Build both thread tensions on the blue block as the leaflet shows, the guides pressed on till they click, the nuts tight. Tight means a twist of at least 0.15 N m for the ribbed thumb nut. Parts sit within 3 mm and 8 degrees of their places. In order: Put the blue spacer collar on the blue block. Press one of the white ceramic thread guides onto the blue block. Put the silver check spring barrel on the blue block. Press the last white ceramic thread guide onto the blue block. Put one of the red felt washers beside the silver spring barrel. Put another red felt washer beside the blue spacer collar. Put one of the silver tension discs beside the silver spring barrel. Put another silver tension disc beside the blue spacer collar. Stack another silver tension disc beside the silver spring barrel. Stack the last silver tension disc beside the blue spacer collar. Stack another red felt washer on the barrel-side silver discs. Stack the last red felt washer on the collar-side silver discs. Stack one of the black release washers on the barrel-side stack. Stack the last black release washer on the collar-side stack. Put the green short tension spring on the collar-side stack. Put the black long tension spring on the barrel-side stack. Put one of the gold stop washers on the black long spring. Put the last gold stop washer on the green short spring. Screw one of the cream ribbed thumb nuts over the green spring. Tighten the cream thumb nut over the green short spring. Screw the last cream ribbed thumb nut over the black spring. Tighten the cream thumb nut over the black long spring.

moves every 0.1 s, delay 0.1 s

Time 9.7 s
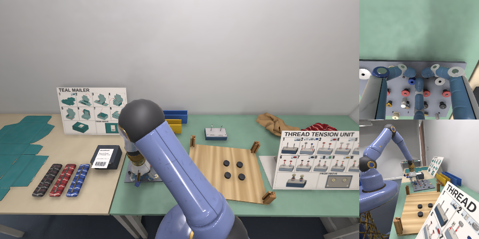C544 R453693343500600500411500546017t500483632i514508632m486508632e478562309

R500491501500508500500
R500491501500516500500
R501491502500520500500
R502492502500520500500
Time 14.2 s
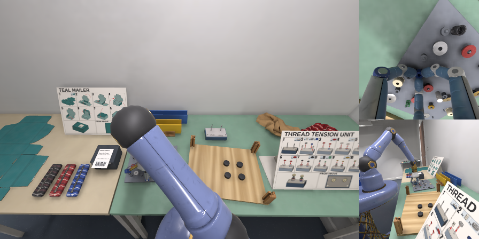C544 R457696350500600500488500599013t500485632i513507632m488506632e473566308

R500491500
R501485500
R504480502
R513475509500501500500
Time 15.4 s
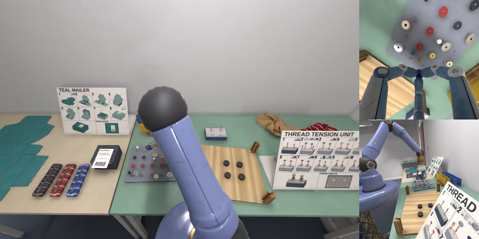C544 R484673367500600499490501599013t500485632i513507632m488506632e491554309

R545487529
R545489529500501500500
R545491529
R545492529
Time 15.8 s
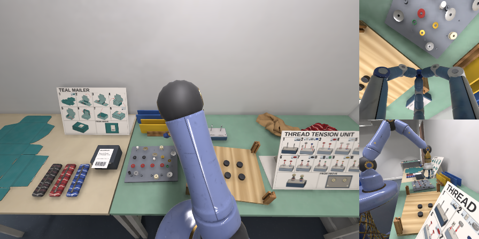C544 R503667379500600499490501600013t500485632i513507632m488506632e499555316

R545493529500500500500
R546494529
R546496529e517516523
R546497529500501500500
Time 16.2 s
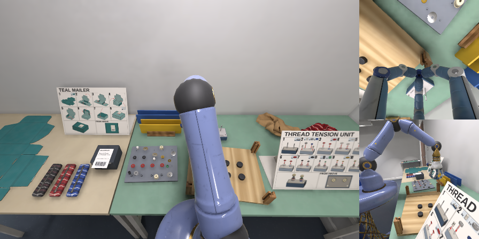C544 R522664391499600499491501600013t500485632i513507632m488506632e508559324

R545498529
R546500529
R546503529
R544506529
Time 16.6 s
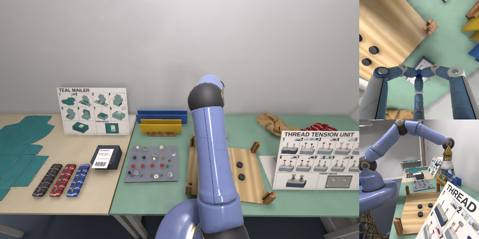C544 R541664403499600498491502600013t500485632i513507632m488506632e517569334

R542508527t500503498i497497498
R533510521
R523512515501501500500
R511512509
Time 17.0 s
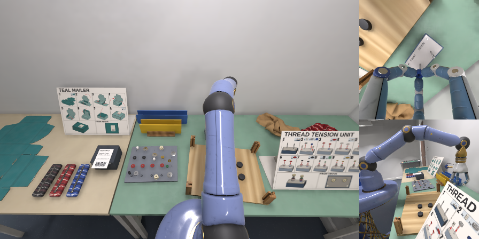C544 R559667414499600498491502600013t500486632i513506632m488506632e529582343

R504510504i496498498
R500506501
hold
hold
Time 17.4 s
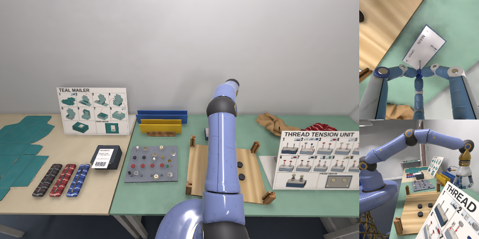C544 R562671416499600498492502600013t500486632i513506632m488506632e532587345

hold
hold
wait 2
R502500501495500499500
R503500503490500499500
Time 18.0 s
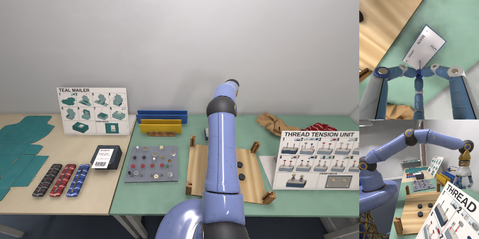C544 R562671416499600498492502600013t500486632i513506632m488506632e532587345

R503501504490500500500
R502501504492500500500
R501501502493500500500i495499498
R500502499495500500500e526555504
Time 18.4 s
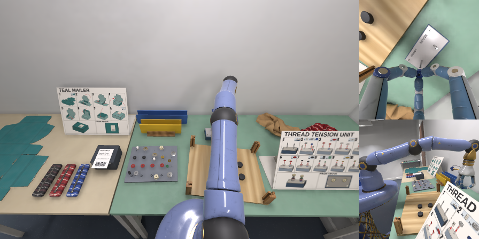C544 R563671418500599485492515599013t500486632i513506632m488506632e538601349

R500502498497500500500e515535499
R502499498e506513499
hold
hold
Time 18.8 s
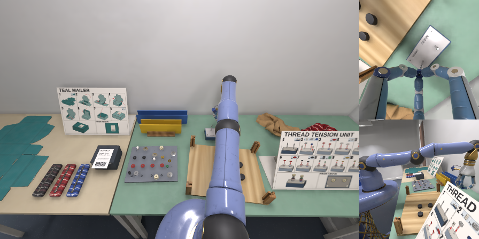C544 R563671417501598482492518598012t500486632i513507633m488506632e544616350

hold
hold
hold
R499506498499500501500e497492500
R498511498499500502500e499499500
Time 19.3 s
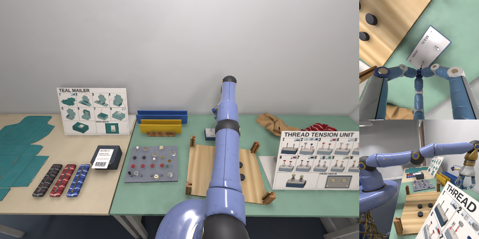C544 R563671417501598481492519598012t500486632i513507633m488506632e544617350

R499511499
R501508500
R501506500
R501504499e502505501
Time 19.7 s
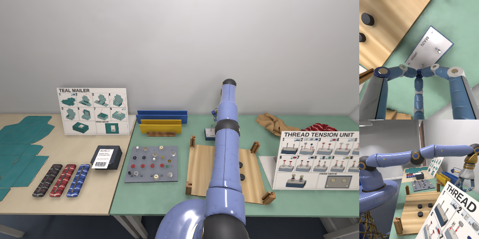C544 R563676416499598480492520598012t500486632i513507633m488506632e544617350

Re502506500
R501502500
hold
hold
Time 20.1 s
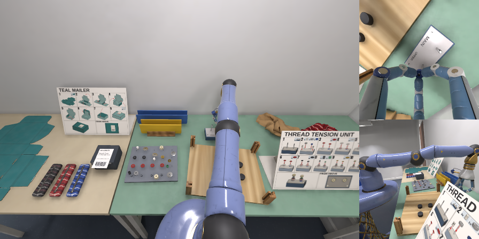C544 R563676417499598480492519598013t500486632i513506633m488506632e544617350

R500499499e498488501
R500496498500499500500
R500496498500493500500
R499496500499486500500
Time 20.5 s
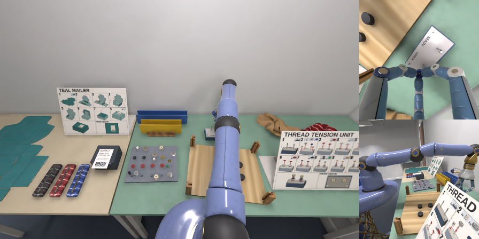C544 R563676416499598480490520598013t500486632i513507633m488506632e543613350

R500497501499482500500
R500498500499481500500
R499496500499481500500
R500497501499481499500
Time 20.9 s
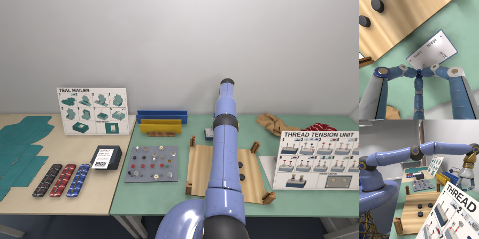C544 R563675416504598479466521592012t500486632i513507633m488506632e541610350

R500498501499481499500i495498497
R500497500499481500500
R500497500500481500500
R500498500500481500500
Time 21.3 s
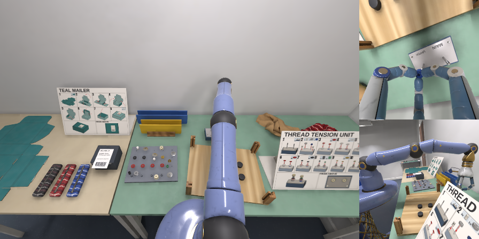C544 R563674416510598480445522581012t500486632i513507633m488506632e538606350

R499497500499481499500
R500497500499481499500
R500497500499481500500
R500497500499482500500
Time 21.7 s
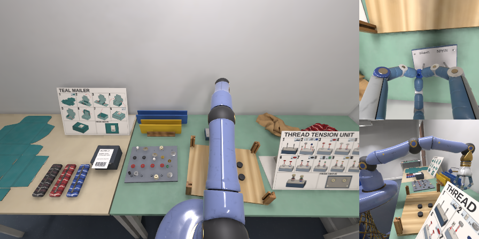C544 R563673416516597483423523559012t500486632i513507633m488506632e535600349

R500498500499482500500
R500498501500483500500
R499498500500489500500
hold
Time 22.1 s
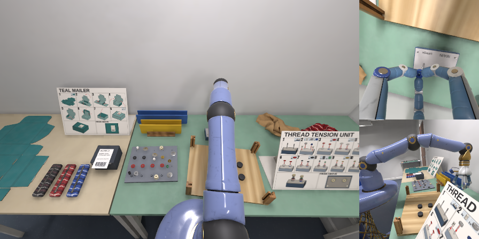C544 R563672417519597487411523540012t500486632i512507633m488506632e533594348

hold
R501500500500500500500
hold
hold
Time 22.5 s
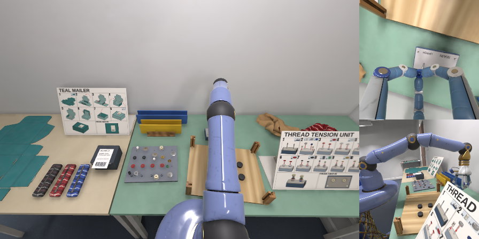C544 R563672417520597487410523536012t500486632i512507633m488506632e533593347

hold
R500502499502500500500
R500505498503500501500
R499506499
R500506500
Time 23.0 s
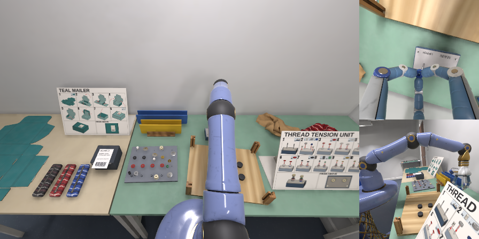C544 R563673417520597490410522537012t500486632i512507633m488506632e533591347

R500507501
R500507502
R500506502
R500504502
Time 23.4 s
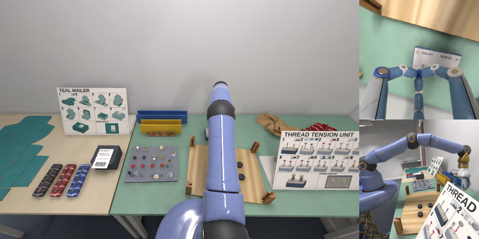C544 R563676417519598490410522537012t500486632i512507633m488506632e533593347

R500503501501499500500
R500504501t500501499i495498496m505500498
hold
hold
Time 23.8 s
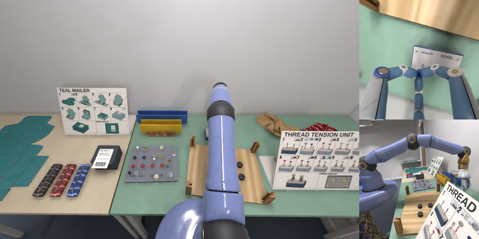C544 R563677418519598491409521537012t500486632i513507632m488506632e533593348

Rm504499498
hold
Rt500501500i495499497m502499499
R500505500
R500510500i494498497m503499499
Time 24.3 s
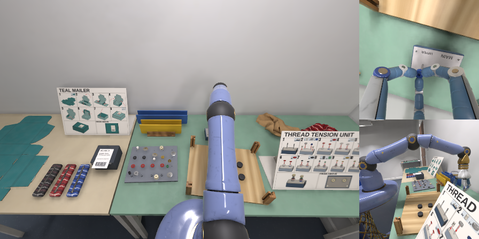C544 R563678418519598491409521537013t500486632i513507632m488507632e533594348

R501516500m504499498
R501519500i495498497m503499498
R501518500m502500499
R501515500m503499499
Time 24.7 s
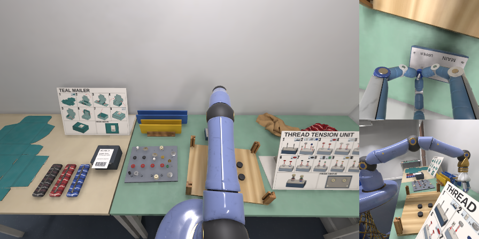C544 R563684418519598491409521537012t500486632i513507632m488507632e533597349

R500511500m502499499
R500508500i496498498
Rt500501500i499499500m501500500
R500501500t500499500i501500500m500501500
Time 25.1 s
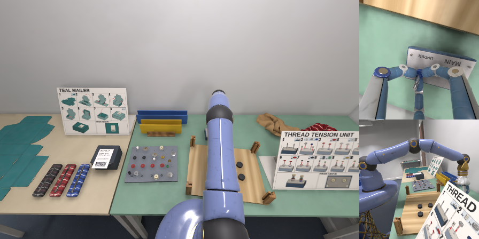C544 R563689418519598491409522537013t500486632i513507632m488507632e533599349

Rt500498500i501501500m499501500
Rt500497500i502501500m498501500
Rt500497500i502502500m497502500
Rt500497500i503502500m497502500
